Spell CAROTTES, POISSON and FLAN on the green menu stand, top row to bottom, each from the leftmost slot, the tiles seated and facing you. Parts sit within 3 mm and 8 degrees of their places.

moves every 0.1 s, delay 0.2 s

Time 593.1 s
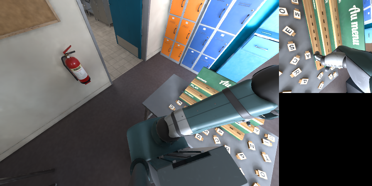C557 R665644289516582445535547581000t563557604i521542563m505541612e578537283 E485558

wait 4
E493500
E474500
E444500
E410500
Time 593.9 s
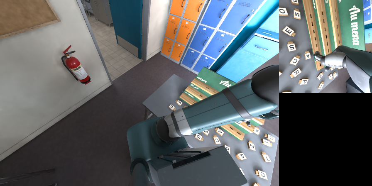C557 R665645291516582445534547581000t563557604i521542563m505541612e577537284 E484558

E380500
E357500
E344500
E343500
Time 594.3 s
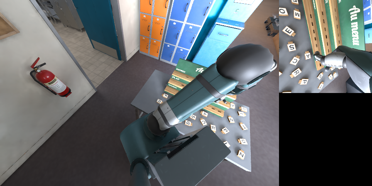C557 R634645347535582455502547588000t563557604i521542563m505541612e555537308 E463558

E352500
E372500
E400500
E435500
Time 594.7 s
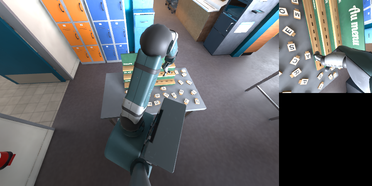C557 R541645405555582485449547572000t563557604i521542563m505541612e501537327 E426558

hold
hold
hold
hold
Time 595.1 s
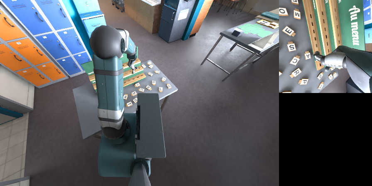C557 R492645409557582501431547554000t563557604i521542563m505541612e475537323 E409558

hold
hold
R501503502499507502500
R503507503499515505500
R505511505498523507500
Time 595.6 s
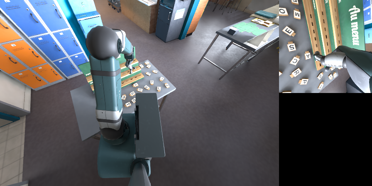C557 R490645409556583500431547556000t563557604i521542563m505541612e475538324 E409558

R506513505498528509500
R508515504497531509500
R509516501497533509500
R510518499498534509500
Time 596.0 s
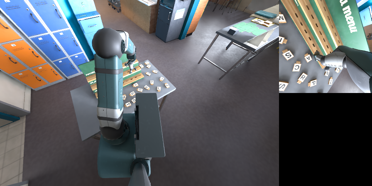C557 R492650410542588478452542577000t563557604i521542563m505541612e477542329 E409558

R510518498498535509500
R509519495497535508500
R509519493497534508500
R509519491498534507500
